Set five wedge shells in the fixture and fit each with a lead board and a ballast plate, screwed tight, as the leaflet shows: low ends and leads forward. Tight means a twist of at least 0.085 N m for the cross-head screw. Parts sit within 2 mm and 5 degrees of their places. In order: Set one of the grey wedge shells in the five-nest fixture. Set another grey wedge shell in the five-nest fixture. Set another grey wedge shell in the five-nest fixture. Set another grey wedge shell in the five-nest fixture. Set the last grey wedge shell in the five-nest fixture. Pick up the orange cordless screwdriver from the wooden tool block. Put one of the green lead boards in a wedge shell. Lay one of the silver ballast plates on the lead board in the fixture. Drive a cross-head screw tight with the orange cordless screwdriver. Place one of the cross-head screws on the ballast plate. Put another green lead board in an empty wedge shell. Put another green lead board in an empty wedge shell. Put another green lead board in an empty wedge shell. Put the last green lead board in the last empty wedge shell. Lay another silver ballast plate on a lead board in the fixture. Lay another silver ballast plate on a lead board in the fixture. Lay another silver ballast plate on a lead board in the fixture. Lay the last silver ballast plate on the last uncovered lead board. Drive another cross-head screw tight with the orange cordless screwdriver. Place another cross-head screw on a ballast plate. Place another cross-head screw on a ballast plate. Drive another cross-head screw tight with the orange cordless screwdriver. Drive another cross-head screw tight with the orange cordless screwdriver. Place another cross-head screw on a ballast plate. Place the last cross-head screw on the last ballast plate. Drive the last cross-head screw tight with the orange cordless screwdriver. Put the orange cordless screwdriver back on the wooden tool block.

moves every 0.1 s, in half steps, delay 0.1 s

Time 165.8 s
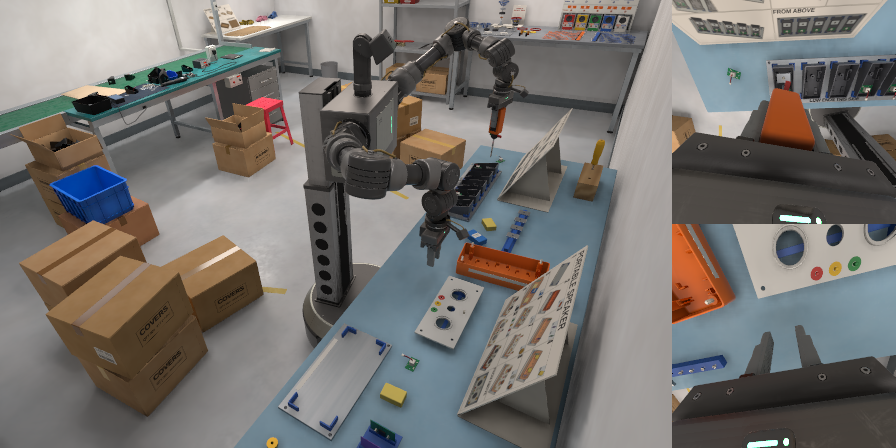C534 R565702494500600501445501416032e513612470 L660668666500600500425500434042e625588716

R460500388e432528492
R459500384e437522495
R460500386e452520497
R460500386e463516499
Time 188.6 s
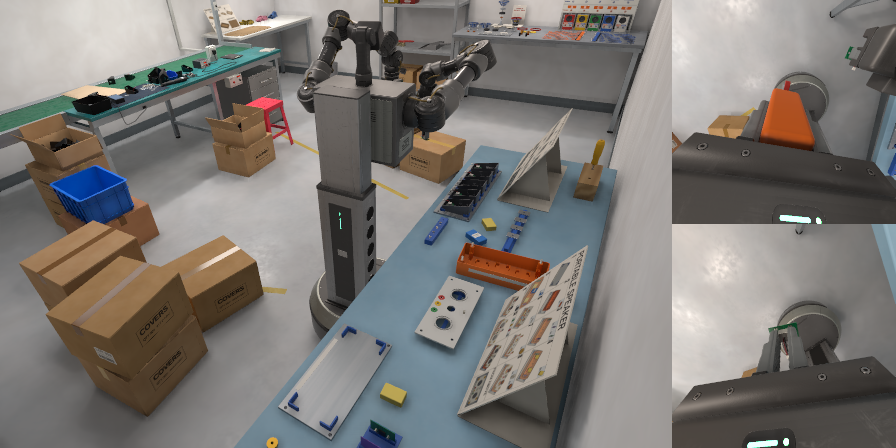C534 R601702725500600501552500415012e644605691 L562668742500600500552500415042e506580762

B568500499
B569500499
B567500499
B562500499
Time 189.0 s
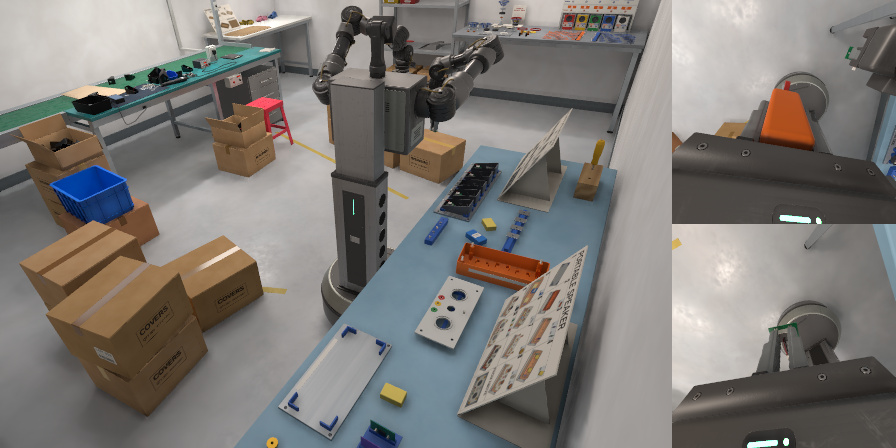C534 R616702748500600501552501415012e659605714 L577668766500600500552500415042e521580786

B556500500
L498496494 B548500500
B538500500
B526500500
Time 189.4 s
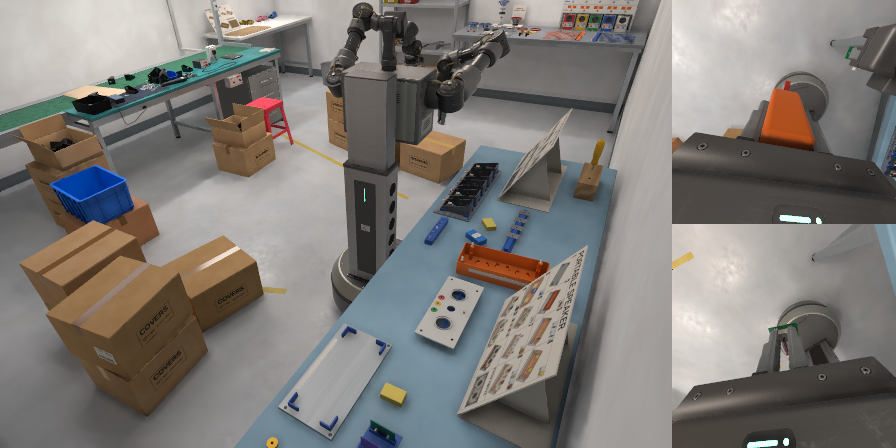C534 R629702769500600500552500415012e671605734 L590668786500600500552500415042e533580806

B514500500
B504500498
B500500493
B500500486
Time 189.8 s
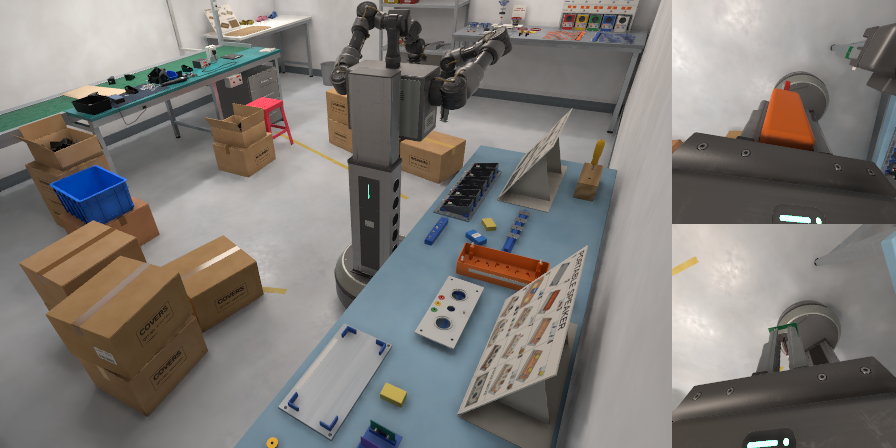C534 R633702775500600500552500414012e675605740 L594668792500600500552500415042e537580812

B500500478
B500500471
B500500464
R501498497 L501496497 B500500458
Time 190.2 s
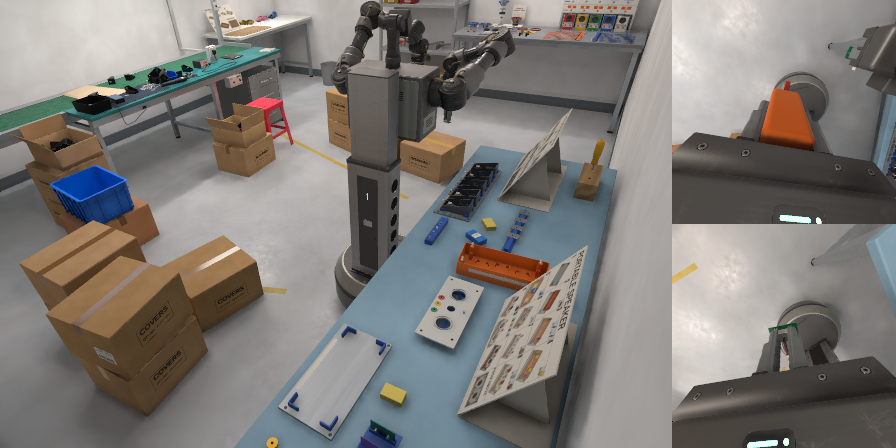C534 R637702770500600500547500412012e678605733 L599668789500600500547500412042e544580813

B499500452
R501500497 L501498497 B499500446
B500500440
B500500434
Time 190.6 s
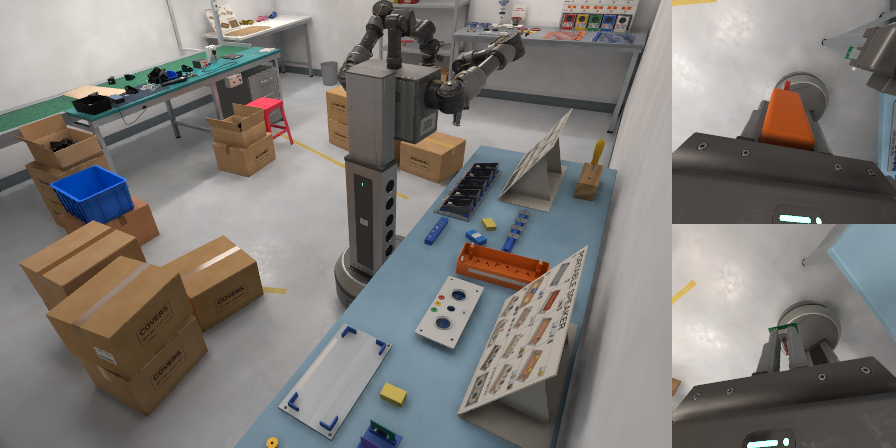C534 R646702757500600501535501406012e682605716 L611668782500600500535500406042e560580813

R502500499 B500500430
L500496497 B500500426
B500500421
B500500419
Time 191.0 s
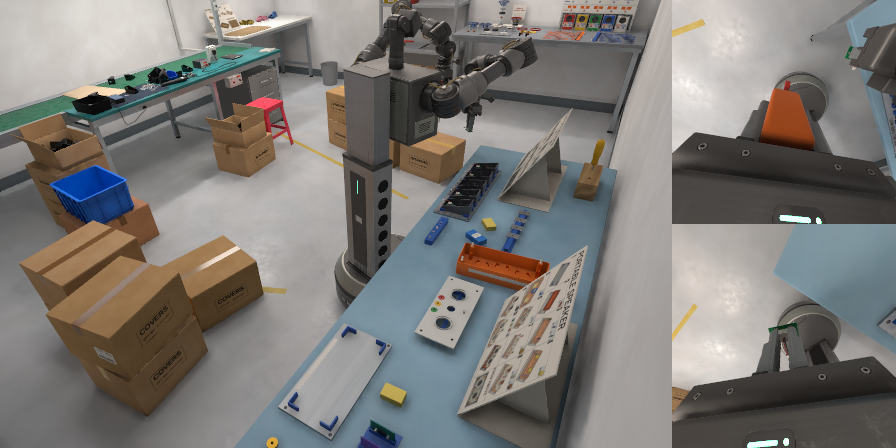C534 R657702737500600500515500401012e684605689 L628668767500600500515500401042e584580808

B500500416
B500500413
B500500412
R499498497 B500500411
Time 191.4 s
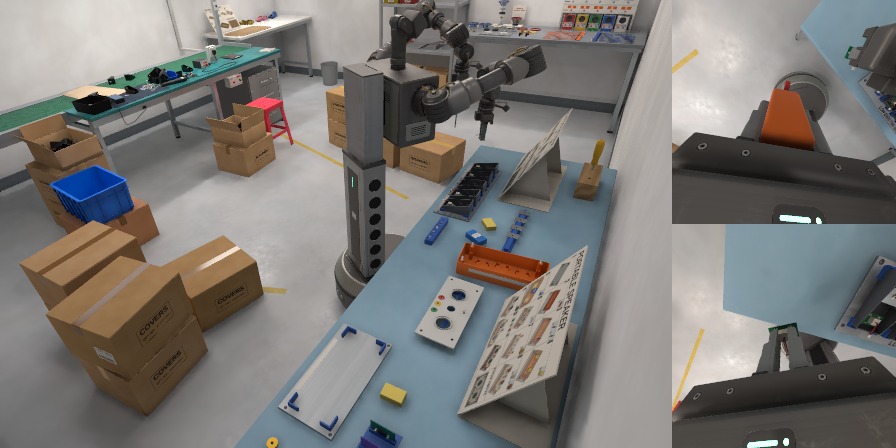C534 R664702710500600500491501400012e679605657 L643668747500600500492500400042e610580797

B500500410
B500500410
B500500410
B500500413
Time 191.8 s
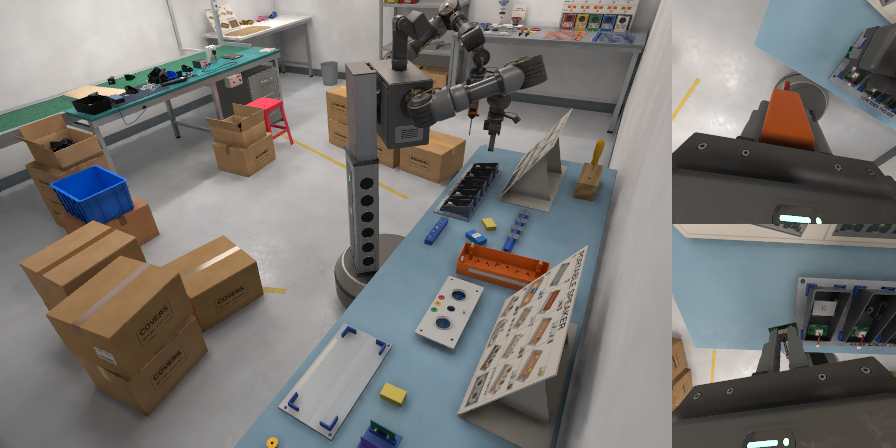C534 R665702680500600500466501406012e665605625 L654668721500600500467500406042e634580778

B500500415
B500500417
B500500420
B500500424
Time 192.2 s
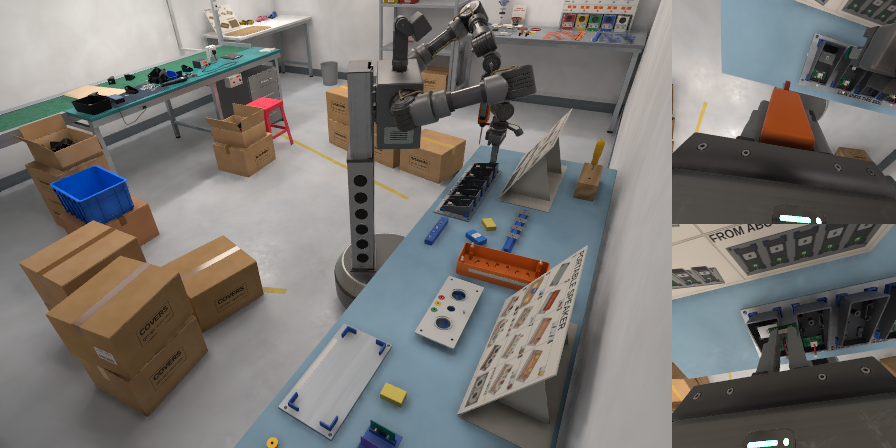C534 R658702652500600500444501417012e645605599 L657668695500600500445500417042e652580755

R498500502 B500500430
B500500433
B500500439
B500500444
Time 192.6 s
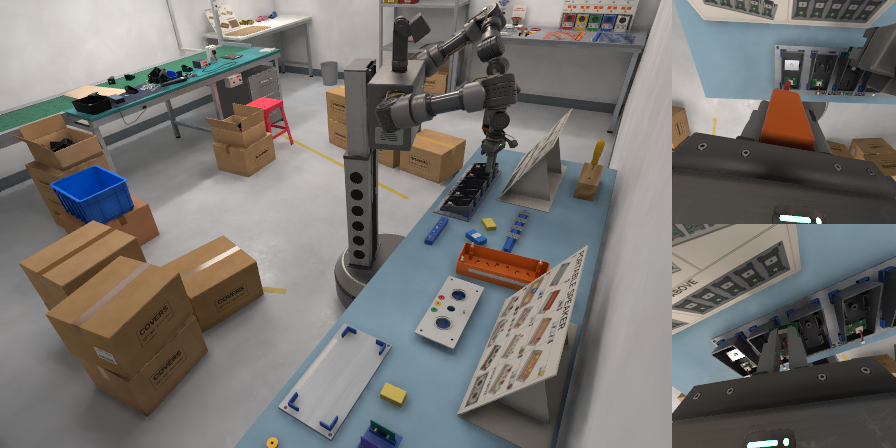C534 R647702631500600500429501430012e624605582 L655668673500600500429500430042e663580733

B500500449
B500500457
R501498502 L501498502 B500500463
B500500471
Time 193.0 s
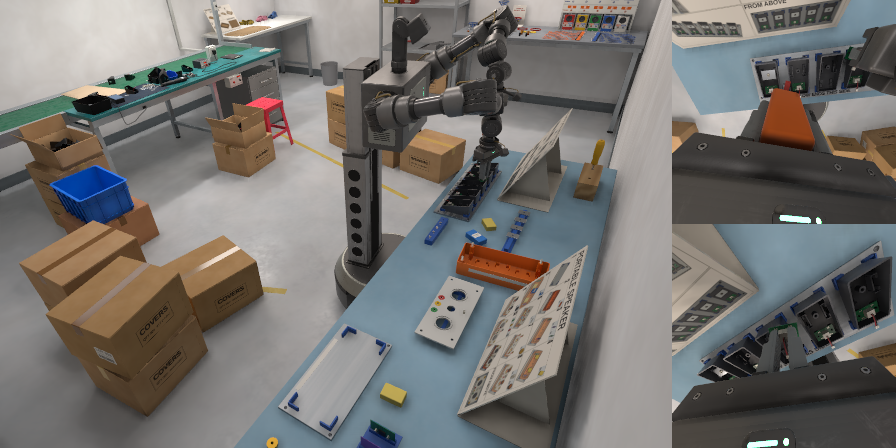C534 R637702617501600500419501442012e606605572 L651668657500600500419500441042e667580715

L501498504 B500500477
R501500502 B500500484
R501500502 B500500491
hold
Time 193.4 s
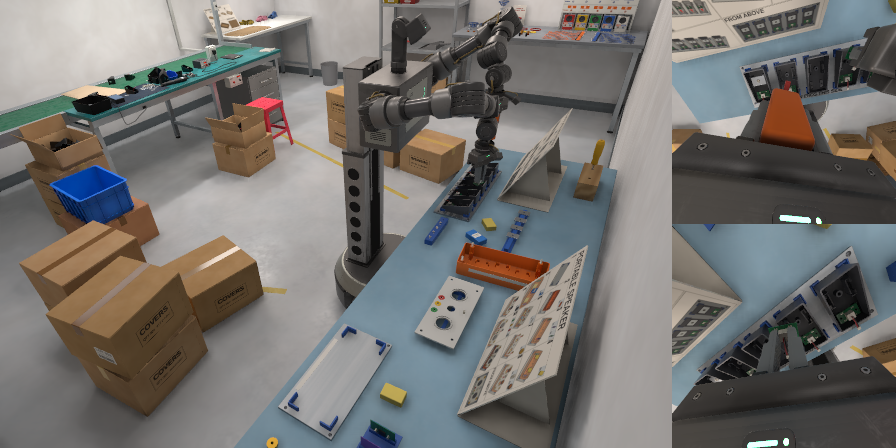C534 R632702611501600500415501447012e598605568 L649668650500600500415500447042e669580707

R501500502
hold
hold
hold
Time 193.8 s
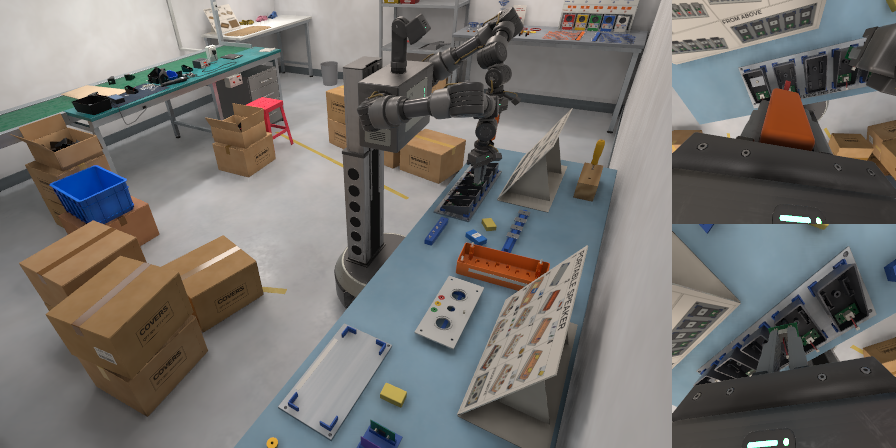C534 R631702611501600500415501448012e597605568 L648668650500600500415500448042e669580707

R496500517500492500500 L507498521500502500500
R492500536500482500500 L516498547500504500500
R488498562500470500500 L530498581500506500500
R485498581500462500500 L537496602500506500500
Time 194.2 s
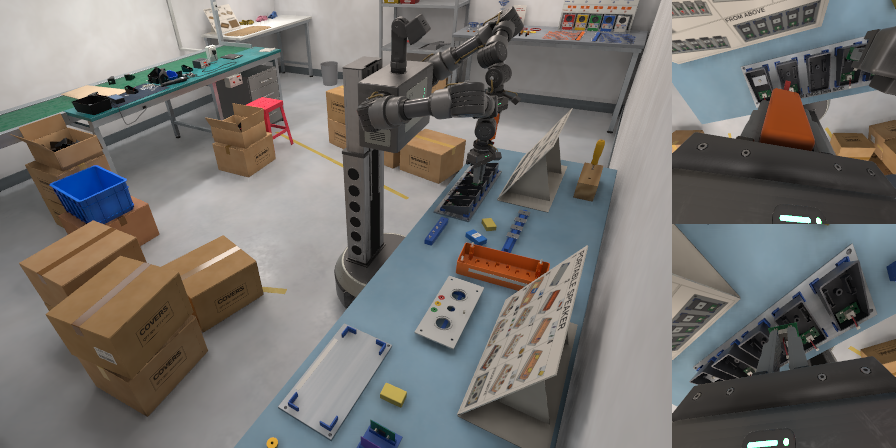C534 R631702614501600500417501444012e599605570 L650668653500600500414500449042e671580710

R483502592500456500500 L541496615500508500500e528500614
R481508591500454500500 L541496615500510500500e522502621
R483526573500464500500 L540498613500510500500e513506621
R488544549500476500500 L539498605502508499500e510512613
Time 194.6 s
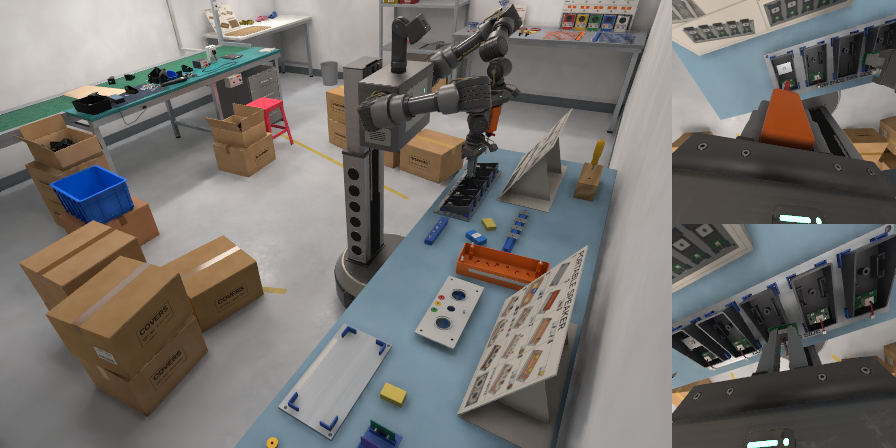C534 R628703630501600500436500423012e607604580 L657668674500600499412500453042e676580731

R495550524501488502500 L530498585502506499500e503512592
R499540509 L521498559e500508565
R498524501 L511498530e497504534
Le498500512
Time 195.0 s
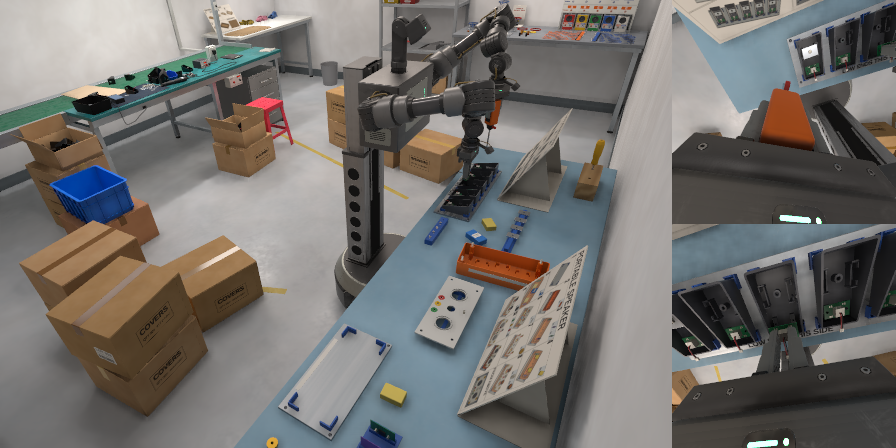C534 R627711637500600500445500416012e612611586 L664668691500600499410500457042e678583750

hold
L499496498500502500500
hold
hold
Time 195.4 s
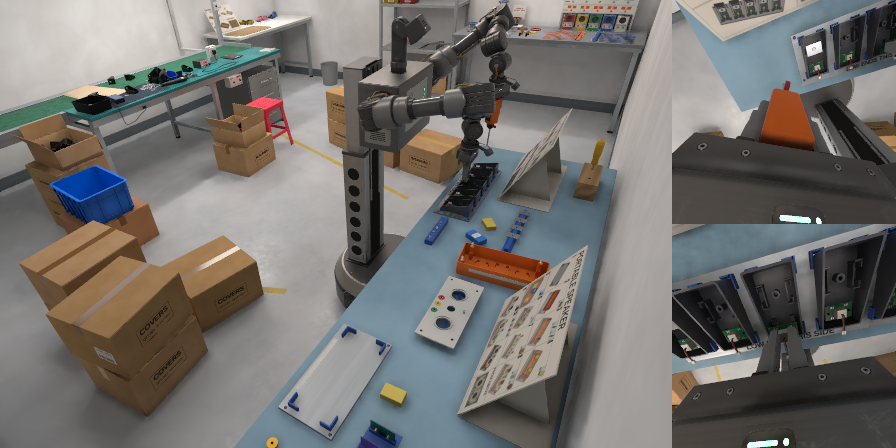C534 R626712637500600500445500416012e612612586 L664668693500600500409500458042e677583751

hold
hold
hold
L499498498
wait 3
R499512498
R502526499
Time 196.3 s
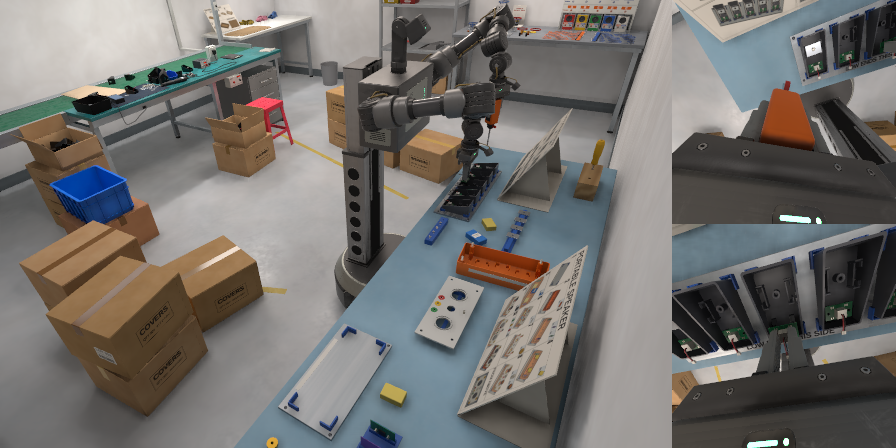C534 R626712637500600500445500416012e612612586 L664668692500600500409500458042e678583751

R502532499
R502528499499498498500
R497520499
R498516501
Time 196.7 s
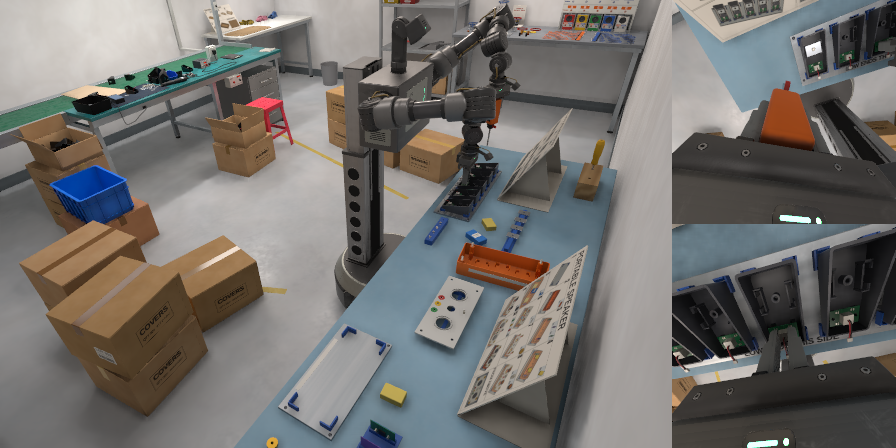C534 R627717637500600500445500416012e613616586 L664668692500600500409500458042e678583751

R498510501
R498512501
L499498498
hold
